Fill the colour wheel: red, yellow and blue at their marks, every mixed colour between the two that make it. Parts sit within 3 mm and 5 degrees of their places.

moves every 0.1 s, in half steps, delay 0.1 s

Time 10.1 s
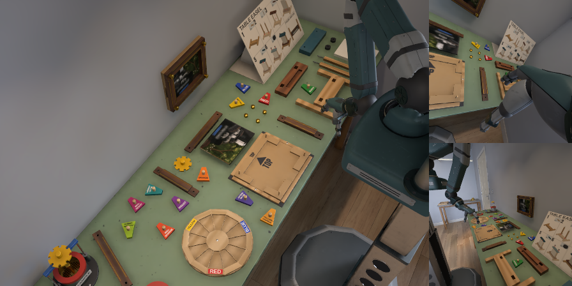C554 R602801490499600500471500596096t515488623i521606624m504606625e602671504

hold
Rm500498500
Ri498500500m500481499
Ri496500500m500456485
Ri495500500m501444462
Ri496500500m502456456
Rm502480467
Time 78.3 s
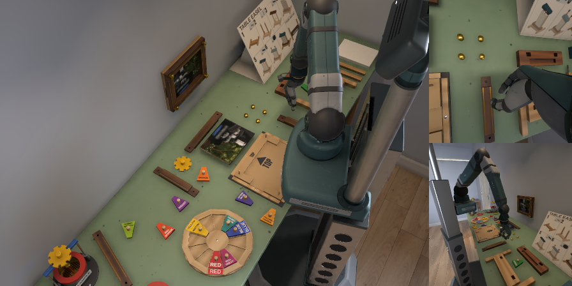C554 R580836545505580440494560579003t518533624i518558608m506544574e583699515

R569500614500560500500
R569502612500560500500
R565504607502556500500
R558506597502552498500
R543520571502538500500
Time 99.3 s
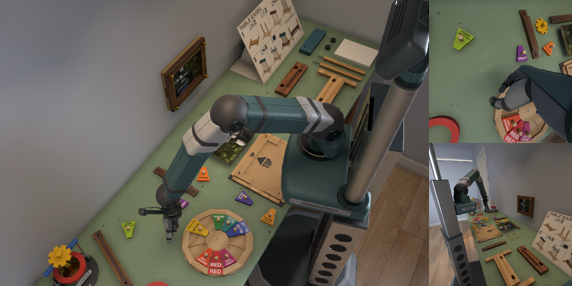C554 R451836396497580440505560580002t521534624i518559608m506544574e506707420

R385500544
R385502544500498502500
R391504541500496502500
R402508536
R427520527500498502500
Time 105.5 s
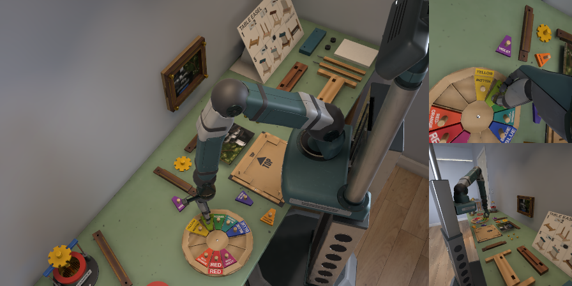C554 R488844414525580445467560573000t519541624i518562609m506544574e509699428

R496498500500472500500
R494498499500476500500
R496498500500486502500
R500500500
R500504500500498500500
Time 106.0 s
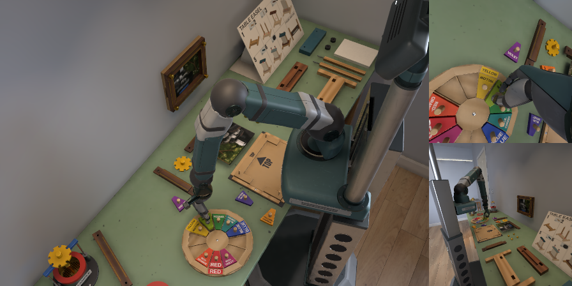C554 R487844414535580451453560565000t518541624i518562609m506544574e508700428

R500510500
R500510502
R500508502
R502510500
R502512500
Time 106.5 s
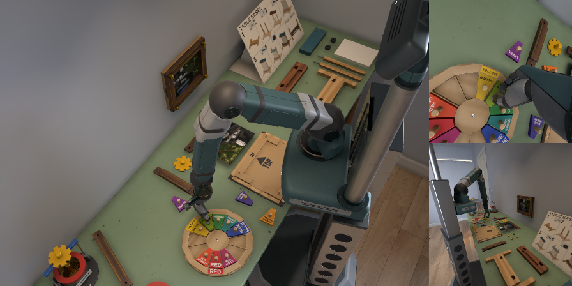C554 R487847414536580451453560564000t518541624i518562609m506544574e507702428

R502512498
R500512498t502505499
R500508500t502506498
Rt503506498
Rt502505498
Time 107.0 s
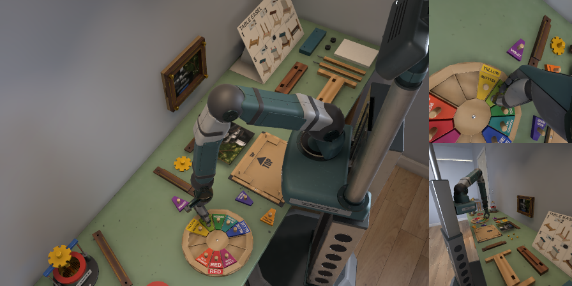C554 R488849414535580451453560564000t520540624i518560608m506544574e506704427

Rt500504498
Rt499491502
Rt502493501
Rt503491501
Rt502493500
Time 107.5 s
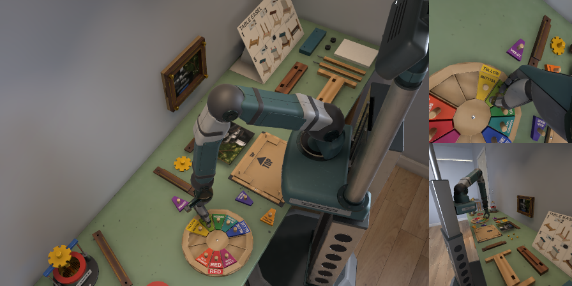C554 R488849414535580451453560564002t523534625i518559608m506544574e506704427

Rt499494500
Rt497493500
Rt497493500
Rt498492500
Rt498492500
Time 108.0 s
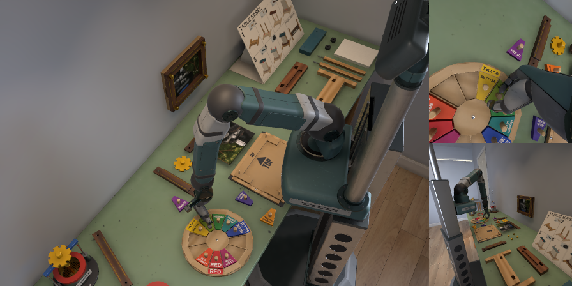C554 R488849414535580451453560564012t521524625i518559608m506544574e506704427

Rt498492500
Rt499493500
hold
hold
R500492500
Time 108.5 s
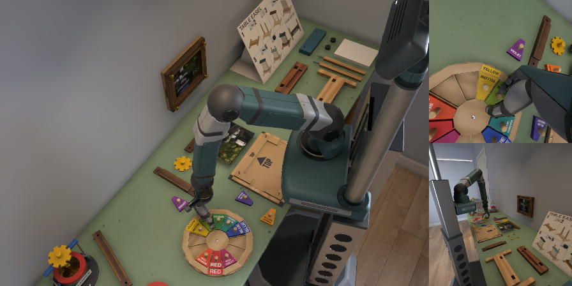C554 R488849414535580451453560564021t519515625i518559608m506544574e506704427

R500480500
R498460502t498502500
R493444507t497503500
R478450522500498500500t496503500
R456466538500496500500
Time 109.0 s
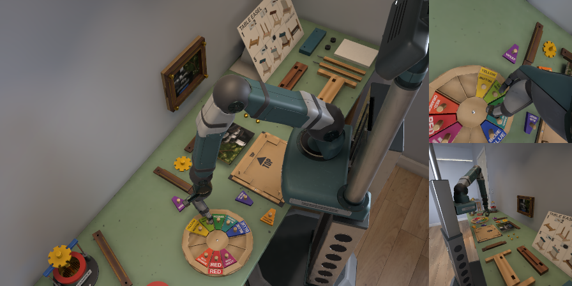C554 R486839415535580451453560564020t517517625i518559608m506544574e510697429

R430482557500494500500
R414496571500492500500t499501500
R412504575500492500500
R418508570500492500500t500501500
R440520550500494500500t500501500
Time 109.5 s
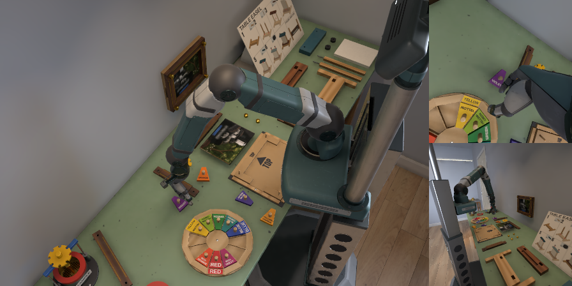C554 R466837432539580454449560561018t515518625i518559608m506544574e507699440

R463530530500496500500
R482528514t500501500
R493520505
hold
hold
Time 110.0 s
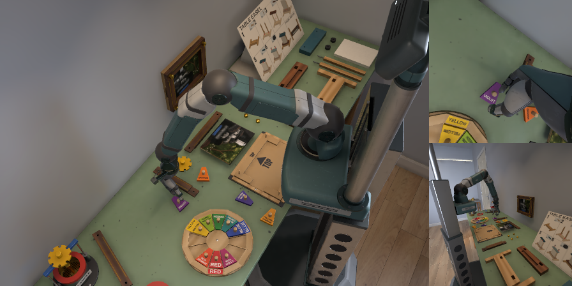C554 R459843438540580455447560560017t515519625i518559608m506544574e502708445

hold
R504510498
R504520498t500501500
R504528498
R500530498
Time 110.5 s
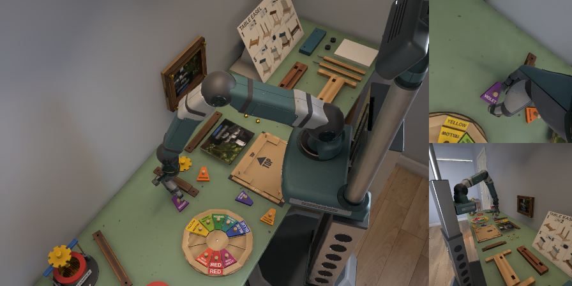C554 R460847438540580455447560560017t515520625i518559608m506544574e501711445

R500526500
R502520500
R500510500
hold
hold
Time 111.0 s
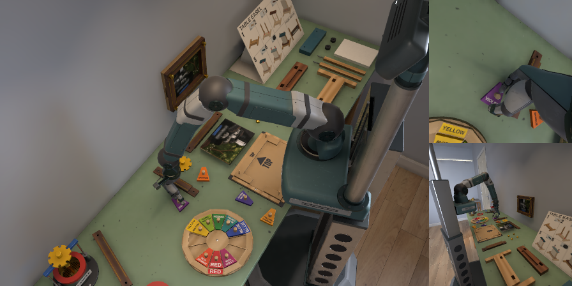C554 R460851438540580455447560560016t515520625i518559608m506544574e500714445

hold
Rt500497499
Rt500509499
Rt499510499
hold
Rt500509499
Rt501509498
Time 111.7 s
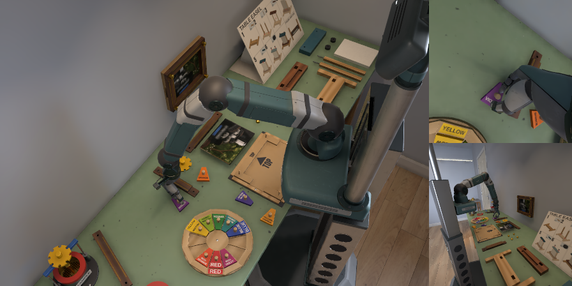C554 R460851438540580455447560560006t514530624i518559608m506544574e500714445

Rt501509498
Rt501509498
Rt502509498
Rt502509498
hold
Rt501508498
hold
R500494500t500507498
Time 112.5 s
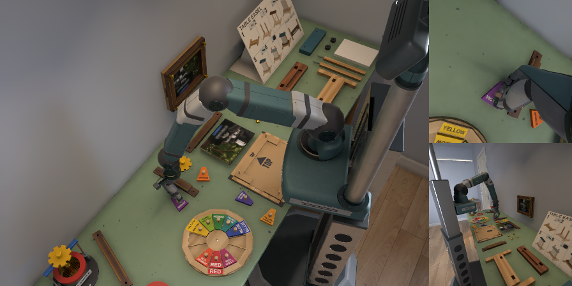C554 R460851438540580455447560560000t515538623i518560608m506544574e500714445

R500482500
R502456498
R509436495
R524436478500496500500
R543450458500494500500
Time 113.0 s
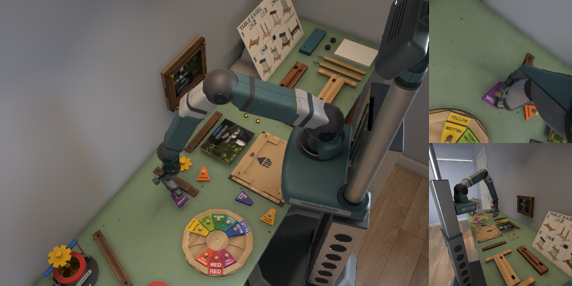C554 R462839436540580455446560559000t514540623i518562609m506544574e505704444

R563472438500492500500
R579490422500490498500
R588498413500488498500
R590500411500488500500
R590500413500488500500
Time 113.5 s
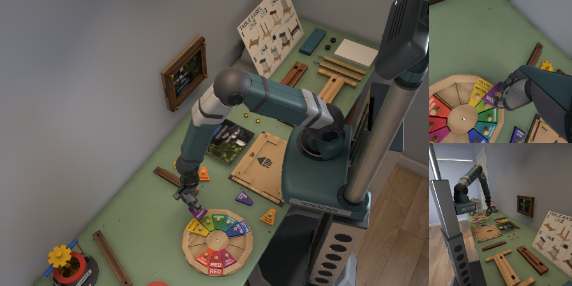C554 R481835417544580459442560555000t514540623i518562609m506544574e511695433

R592500413500488498500
R590500413500490498500
R587500415500490500500
R574506427500490500500
R558516444500492500500
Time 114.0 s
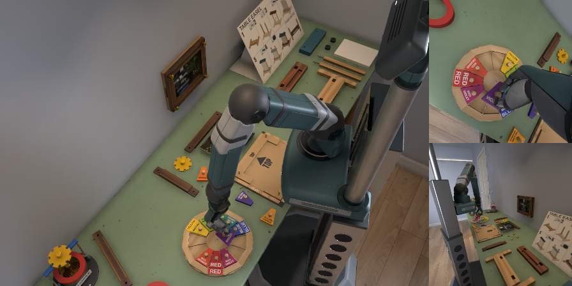C554 R505835394548580464436560548000t514540623i518562609m506544574e520691414

R534532465
R516542484500498500500
R504536496
R500522500
R500510500
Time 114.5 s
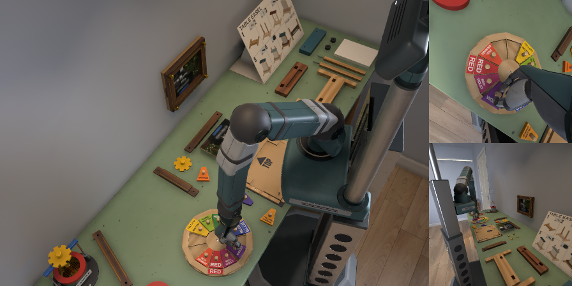C554 R512844387549580465435560546000t514540623i518562609m506544574e520698404

hold
hold
R500500502
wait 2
R500502502500508500500
R500504504500514500500
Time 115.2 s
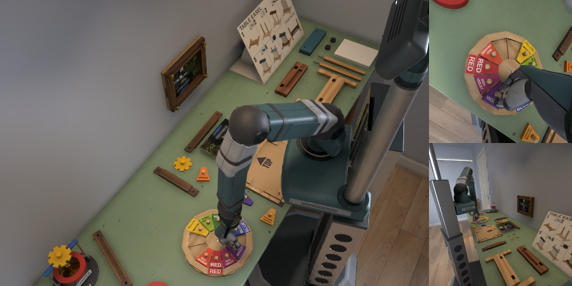C554 R512845388548580464436560548000t514540623i518562609m506544574e519698404

R500506504500510500500
R498508502500504500500
R498510500
R498510502
R498508502
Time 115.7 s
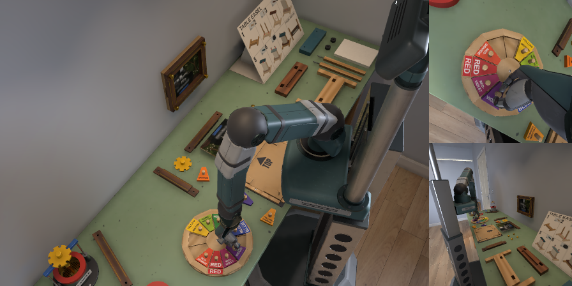C554 R511847388547580462438560551000t514540623i518562609m506544574e518700403

R500508500
R500508498
R500508498t505505499
hold
hold
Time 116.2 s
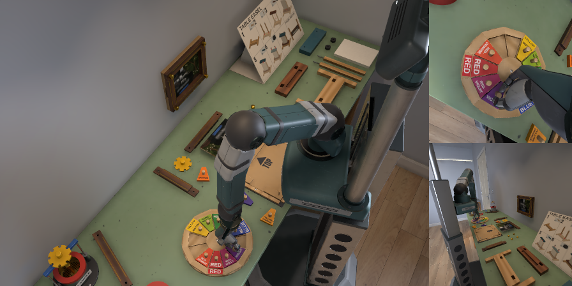C554 R511849388546580462438560551000t516539623i518560608m506544574e517702403

hold
Rt500496500
hold
hold
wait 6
R502492500
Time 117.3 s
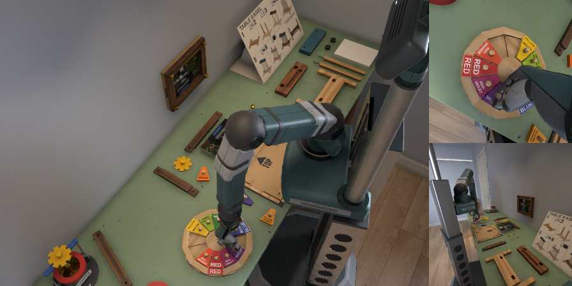C554 R511849388546580462438560551002t517535623i518559608m506544574e517702403

R500478500
R498450502500498500500t500499501
R493424509500494500500
R477412528500482500500
R457414548500468500500
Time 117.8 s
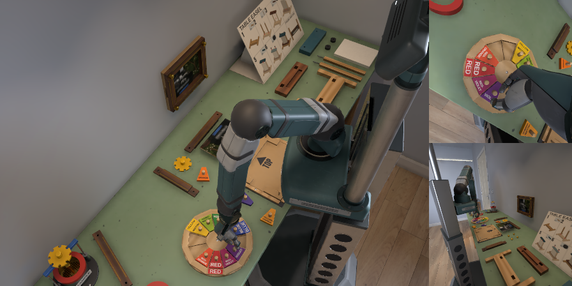C554 R510836389548580463436560548003t517534624i518559608m506544574e524689410

R436436570500452498500
R425460585500440498500
R418482590500434500500
R418494592500432500500
R420500594500432500500
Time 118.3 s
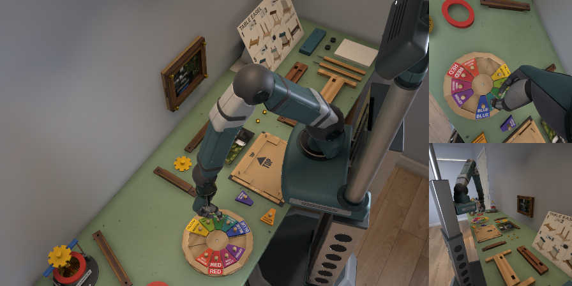C554 R492824411559580491421560512003t517534624i518559608m506544574e520685428

R420502594500432500500
R420502594500432500500
R422500592500434500500
R431500581500442500500
R445500569500450502500
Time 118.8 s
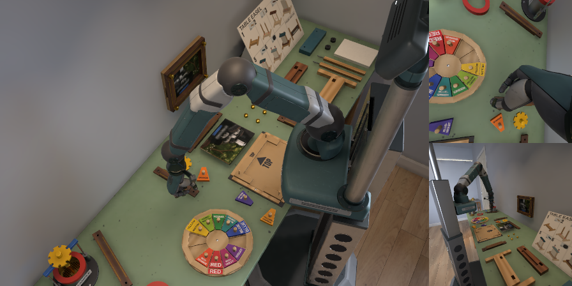C554 R472824436555580524427561468003t517534624i518559608m506544574e513692439

R465500545500466502500
R482500522500484500500
R493500507500494500500
hold
hold
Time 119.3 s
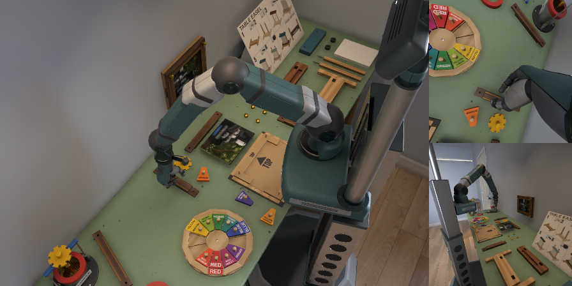C554 R463824447547580538438560449003t517534624i518559608m506544574e509696444

hold
B496500502
B484500510
B468499522
R506496497 B455498537
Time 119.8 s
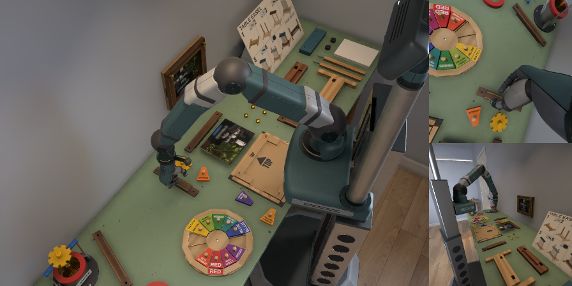C554 R466824446547580538438560449003t517534624i518559608m506544574e512696443

B449497542
B450497540
B458497534
B471498524
B487498512
